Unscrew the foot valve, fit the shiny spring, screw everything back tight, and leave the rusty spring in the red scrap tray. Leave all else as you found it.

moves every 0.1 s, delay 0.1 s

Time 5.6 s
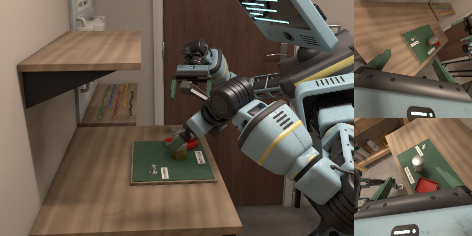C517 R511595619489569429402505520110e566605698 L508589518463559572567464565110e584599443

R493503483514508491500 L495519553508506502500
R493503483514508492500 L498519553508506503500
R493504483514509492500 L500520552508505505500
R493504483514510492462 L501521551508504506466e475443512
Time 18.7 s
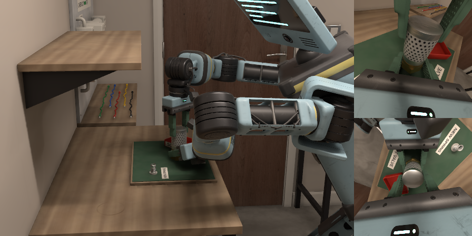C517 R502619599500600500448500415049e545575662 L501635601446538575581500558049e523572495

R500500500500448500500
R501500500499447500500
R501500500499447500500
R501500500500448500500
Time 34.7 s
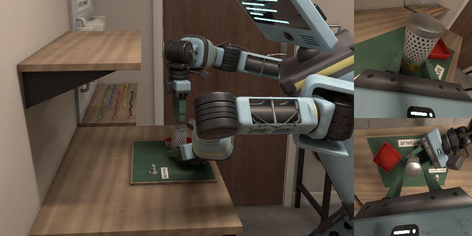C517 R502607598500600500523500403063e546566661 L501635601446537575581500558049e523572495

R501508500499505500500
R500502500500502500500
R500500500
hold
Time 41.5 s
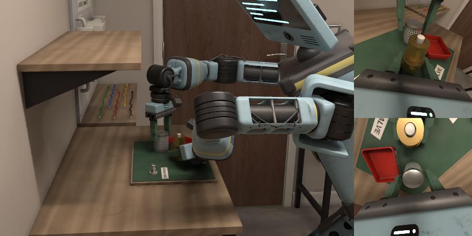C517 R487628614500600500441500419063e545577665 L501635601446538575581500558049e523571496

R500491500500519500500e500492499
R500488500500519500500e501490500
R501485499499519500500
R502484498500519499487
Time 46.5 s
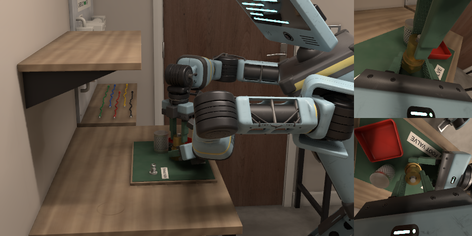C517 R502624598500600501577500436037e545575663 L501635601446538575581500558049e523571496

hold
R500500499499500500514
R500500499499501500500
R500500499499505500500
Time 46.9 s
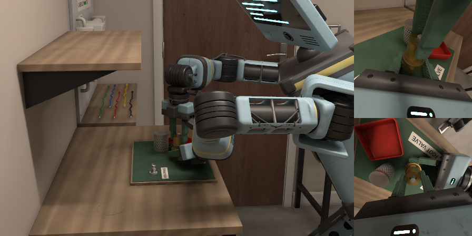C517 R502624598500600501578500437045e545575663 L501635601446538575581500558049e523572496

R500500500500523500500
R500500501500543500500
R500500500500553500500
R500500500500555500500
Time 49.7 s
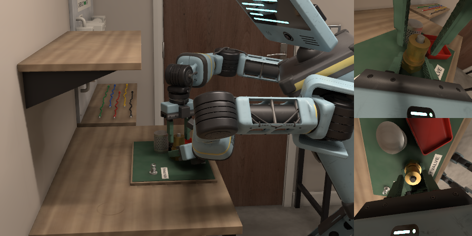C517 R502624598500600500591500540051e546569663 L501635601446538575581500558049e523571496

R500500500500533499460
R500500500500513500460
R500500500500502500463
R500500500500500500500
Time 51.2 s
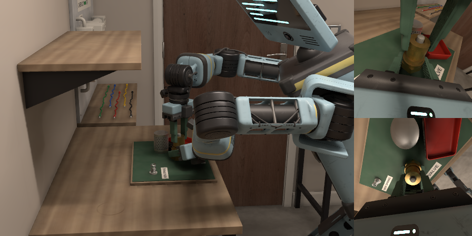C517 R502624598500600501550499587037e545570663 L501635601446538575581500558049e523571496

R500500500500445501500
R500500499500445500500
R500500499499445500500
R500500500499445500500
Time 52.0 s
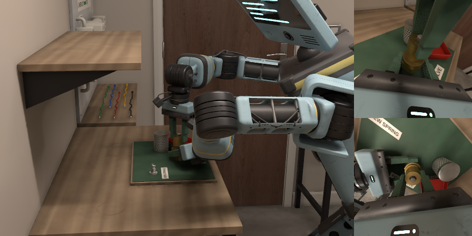C517 R502624598500600501411499546037e545572663 L501635601446538575581500558049e523571496

R500500500499445500500
R500500500499445500500
R500500500500445500500
R500500500500445500500
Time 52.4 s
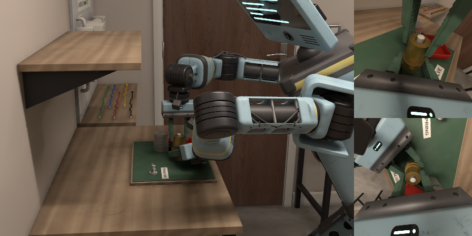C517 R502624598500600500406500467037e545574663 L501635601446538575581500558049e523571496

R500500500500445500500
R500500500500445500500
R500500500500445500500
R500500500500445500500
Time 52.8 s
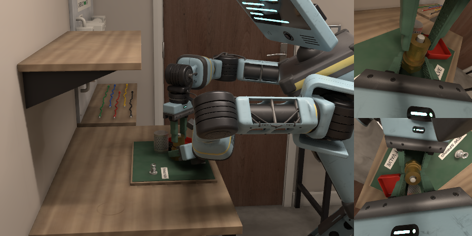C517 R502624598500600500459500409037e545575663 L501635601446538575581500558049e523571496

R500500500500445500500
R500500500500445501500e500497500
R500500500500445501500
R500500500500445500500
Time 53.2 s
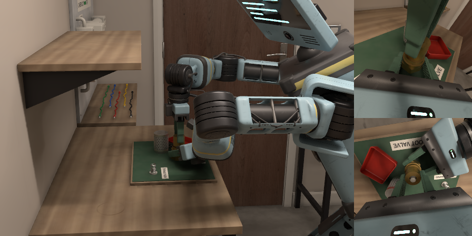C517 R502624598500600500528500404037e545575663 L501635601446538575581500558049e523571496

R500500500500449500500
R500500500500468500500
R500500500500488500500
hold
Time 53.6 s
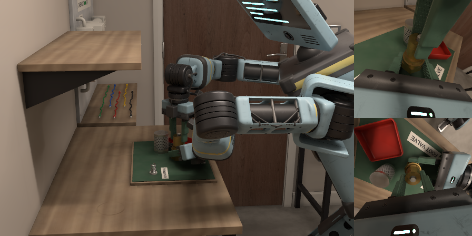C517 R502624598500600500577500436037e545575663 L501635601446538575581500558049e523571496

hold
R500500500499501500513
R500500500499505500500
R500500500500523500500
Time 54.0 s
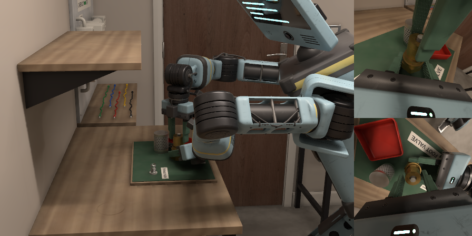C517 R502624598500600500575499434050e545575663 L501635601446538575581500558049e523571496

R500500500500543500500
R500500500500553500500
R500500500500554500500
R500500500500554500500
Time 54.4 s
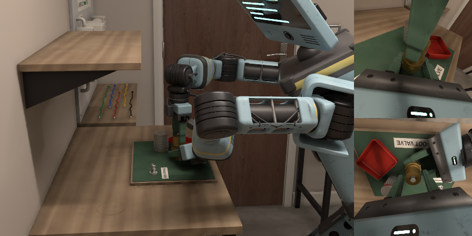C517 R502624598500600500515500401050e545575663 L501635601446538575581500558049e523571496

R500500500500555499500
R500500500500555499500
R500500500500555500500
R500500500500555500500e500495500
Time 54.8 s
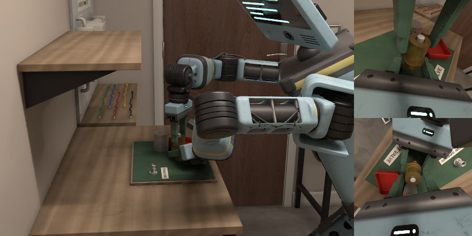C517 R502624598500600500439500421050e545575663 L501635601446538575581500558049e523571496

R500500500500555500500
R500500500500555500500
R500500500500555500500
R500500500500555499500
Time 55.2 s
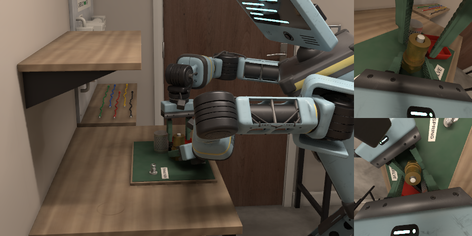C517 R502624598500600500400500490050e545573663 L501635601446538575581500558049e523571496

R500500500500555499500
R500500500500554500500
R500500500500555500500
R500500500500555500500
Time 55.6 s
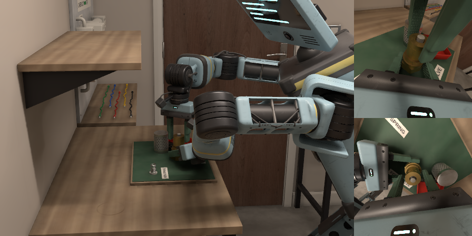C517 R502624598500600500424500565050e545573663 L501635601446538575581500558049e523571496

R500499500500555500500
R501499500500555500500e501494501
R501500500500555500500
R500500500500554500500
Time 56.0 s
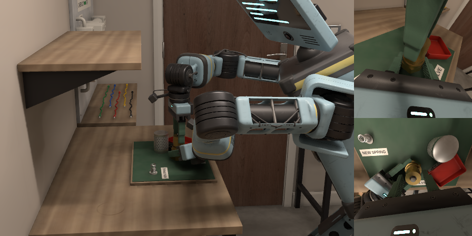C517 R502624598500600500485500599050e545571663 L501635601446538575581500558049e523571496

R500500500500554499500
R500500500500555499500
R500500500500555500500
R500500500500555500500
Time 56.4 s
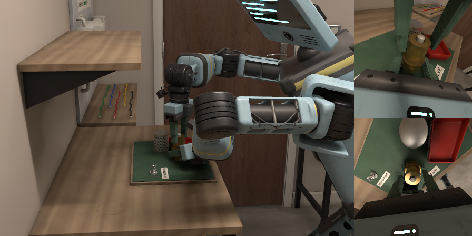C517 R502624598500600500569500573050e545570663 L501635601446538575581500558049e523571496

R500500500500555500500
R500500500500555500500e501493500
R500500500500551499460
R500500500500533499460
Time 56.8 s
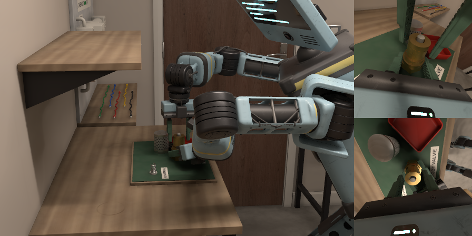C517 R502624598500600500600500503045e546568663 L501635601446538575581500558049e523571496

R500500500500513500460
R500500500500503500490
R500500500500500500490
R500500500500499500490
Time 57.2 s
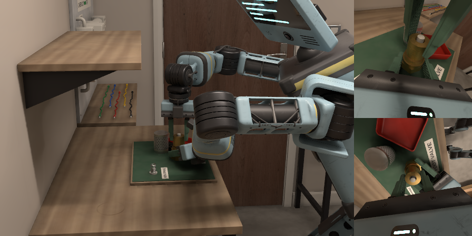C517 R502624598500600500600500490037e546567663 L501635601446538575581500558049e523571496

hold
R500500500500500500500
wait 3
R500500500500478500500
R500500500500455501500
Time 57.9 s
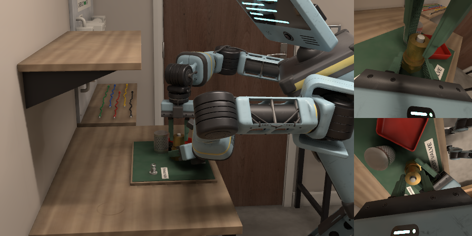C517 R502624598500600500600500491037e546567663 L501635601446538575581500558049e523571496

R500500500500445501500
R500500500500445500500
R500500500500445500500
R500500500500445501500
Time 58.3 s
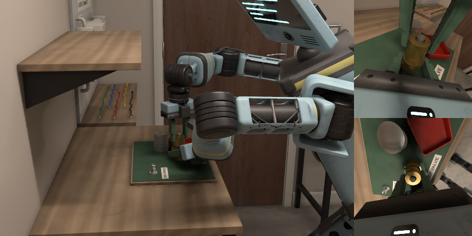C517 R502624598501600500574499567037e545570663 L501635601446538575581500558049e523571496

R500500500499445501500
R500500500499445501500
R500500500500445500500
R500500499500445500500
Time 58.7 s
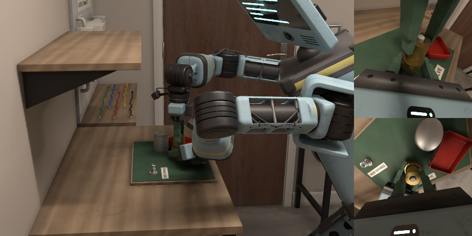C517 R502624599500600501502499600037e545571663 L501635601446538575581501558049e523571496

R500500500499445500500
R500500500499445500500
R500500500499445500500e500501501
R500500499499445500500
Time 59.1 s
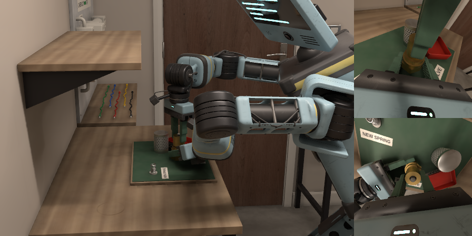C517 R502624599500600501429499571037e545572663 L501635601446538575581500558049e523571496

R500500499499445500500
R500500499499445500500
R500500500500445500500
R500500500500445500500
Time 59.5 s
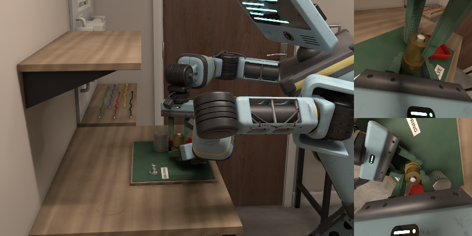C517 R502624598500600500400500498037e545573663 L501635601446538575581500558049e523572496

R500500500500445500500
R500500500500445500500
R500500500500445500500
R500500500500445500500
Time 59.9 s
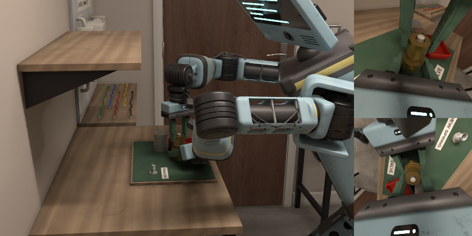C517 R502624598500600500433500426037e545574663 L501635601446538575581500558049e523571496

R500500500500445500500
R500500500500445500500
R500500500500445500500e501497501
R500500500500444500500
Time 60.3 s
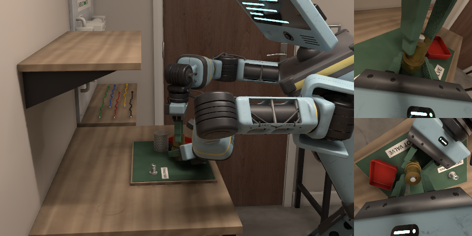C517 R502624598500600500507500400037e545575663 L501635601446538575581500558049e523571496

R500500500500445500500
R500500500500449500500
R500500500499467500500
hold
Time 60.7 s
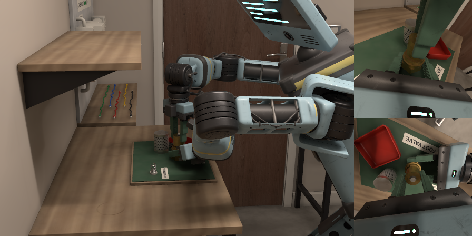C517 R502623598500600501569500428037e545575663 L501635601446538575581500558049e523571496

hold
R500500500500500500500
R500500500500500500513
hold
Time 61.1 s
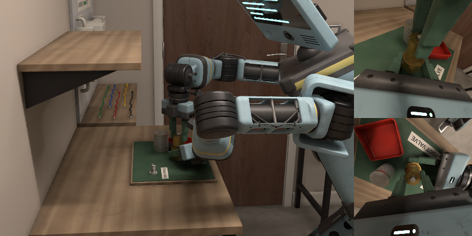C517 R502623598500600500577500436042e545575663 L501635601446538575581500558049e523571496

R500500500500505500500
R500500500500524500500
R500500500500543500500
R500500500500552500500
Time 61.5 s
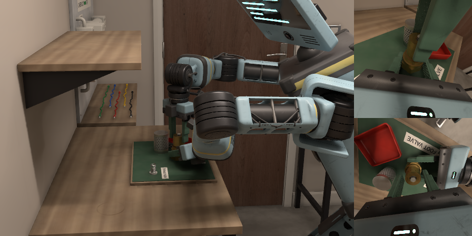C517 R502624598500600500552500415050e545575663 L501635601446538575581500558049e523571496

R500500500500555500500
R500500500500555500500
R500500500500555500500
R500500500499555500500
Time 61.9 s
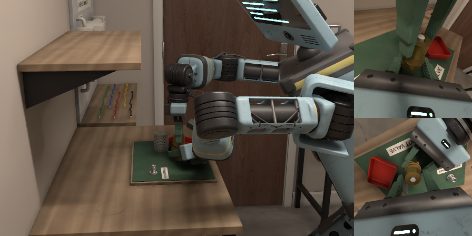C517 R502624598500600500474500403050e545574663 L501635601446538575581500558049e523571496

R500500500499555500500
R500500500500555500500
R500500500500555499500e500494499
R500500500500555499500
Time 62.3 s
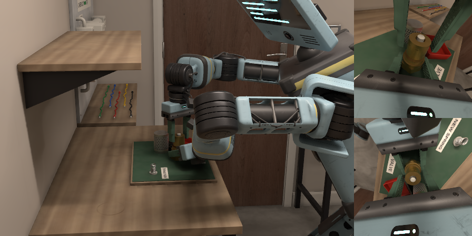C517 R502624598500600500412500452050e545573663 L501635601446538575581500558049e523571496

R500500500500555500500
R500500500500554500500
R500500500500555500500
R500500500500555500500
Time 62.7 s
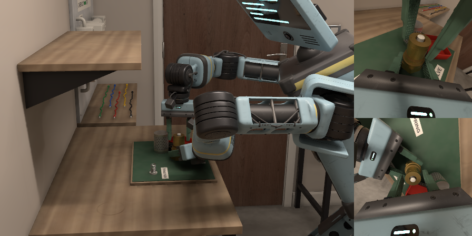C517 R502624598500600500402500520050e545572663 L501635601446538575581500558049e523571496

R500500500500555500500
R501500500500555500500
R501500500500554499500
R500500500500554499500
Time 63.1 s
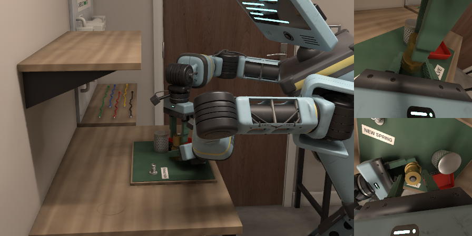C517 R503624598500600500456500590050e545572663 L501635601446538575581500558049e523571496

R500500500500555500500
R500500500500555500500
R500500500500555500500
R500500500500555500500e501492500
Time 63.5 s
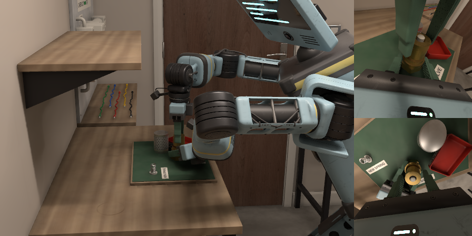C517 R502624598500600500535500594050e545571663 L501635601446538575581500558049e523571496

R500500500500555500500
R500499500500555499500
R500500500500555499500
R500500499500554500500
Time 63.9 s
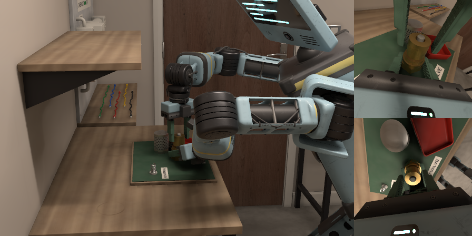C517 R502624598500600500592500539050e546568663 L501635601446538575581500558049e523572496

R500500499500551500460
R500500500500533500460
R500500501500513500460
R500500500500503500463
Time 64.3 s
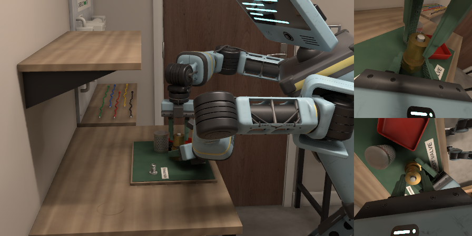C517 R502624598500600500600500491037e546567663 L501635601446538575581500558049e523571496

hold
hold
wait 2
R500500500500477500500
R500500500500455500500
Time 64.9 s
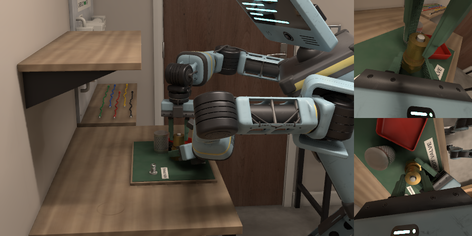C517 R502624598500600500600500493037e546568663 L501635601446538575581500558049e523571496

R500500500500446500500
R500500501500446500500
R500500500500446500500
R500500500500445501500
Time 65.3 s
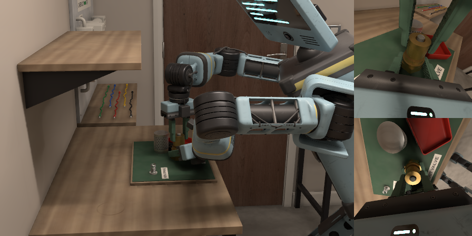C517 R502623598500600500575500566037e545570663 L501635601446538575581500558049e523571496

R500500500500445501500
R499500500500446500500
R499500500500446500500
R499500500499445501500
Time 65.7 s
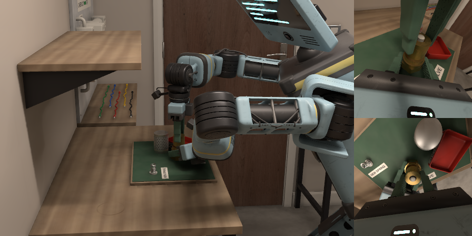C517 R503623598500600501515499599037e545571663 L501635601446538575581500558049e523571496

R499500500499445501500
R499500499499446501500
R499500499500445501500
R500500499500445500500e501499501
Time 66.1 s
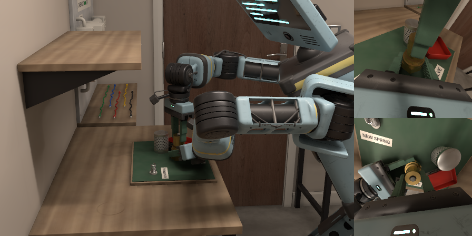C517 R502623599500600500431500573037e545573663 L501635601446538575581500558049e523572495

R500500499499445500500
R500500499499445500500
R500500499500446500500
R500500499500446500500
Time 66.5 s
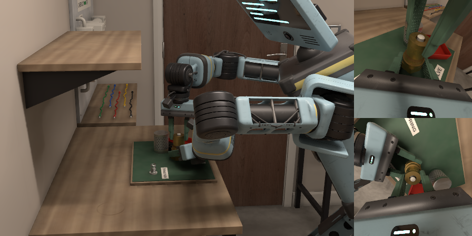C517 R502623599500600500400500501037e545573663 L501635601446538575581500558049e523572495

R500500499499445500500
R500500499499445500500
R501500499500445500500
R501500499500446501500
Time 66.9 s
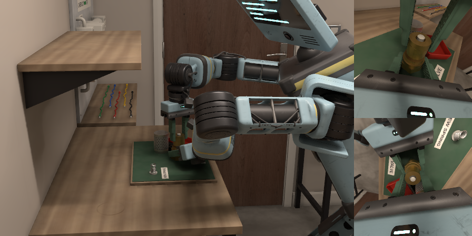C517 R502623599500600500430500429037e545574663 L501635601446538575581500558049e523572496

R501499499500446500500
R501499500500445500500
R501498500499445500500
R501498500499445500500
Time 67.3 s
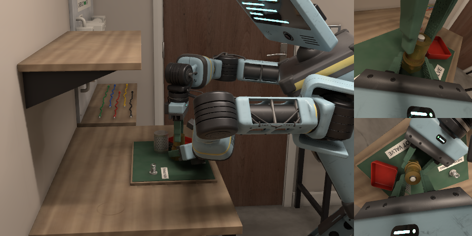C517 R502623598500600500493500400037e545575663 L501635601446537575581500558049e523572496

R501497500500446500500
R500497500500450500500
R500498500500468500500
R500500500500488500500
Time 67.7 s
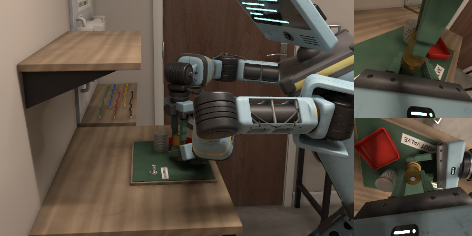C517 R502622598500600500570500428037e545575663 L501635601446538575581500558049e523571496

R500500500
hold
R500498500
R500494500
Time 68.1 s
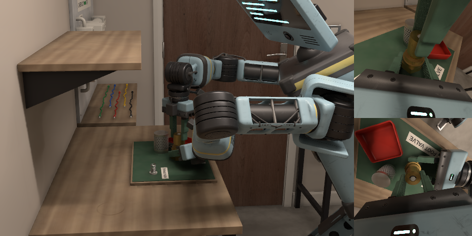C517 R502622598500600500573500432037e545575663 L501635601446538575581500558049e523571496

R500488500500501500500
R500480500500507500500
R499472500500514500500e502481498
R496467499500518500500
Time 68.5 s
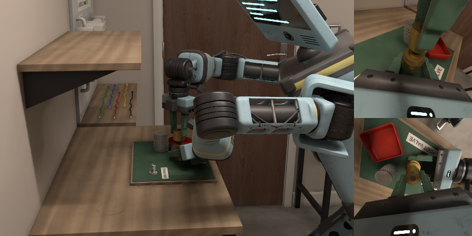C517 R502616598500600500568500427037e545570662 L501635601446538575581500558049e523571496

R492468499500519500500
R484481498500519500500
R477497496500519500500
R472515496500518500500
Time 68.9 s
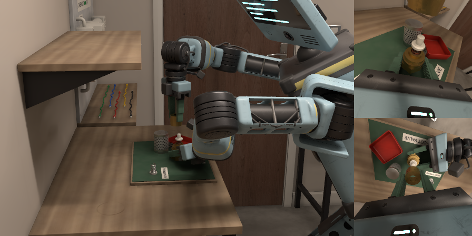C517 R497606598500600500545500411037e545565655 L501635601446538575581500558049e523571496

R472527496500518500500
R474535496500519500500
R478538497500519501500
R482540498500518501500
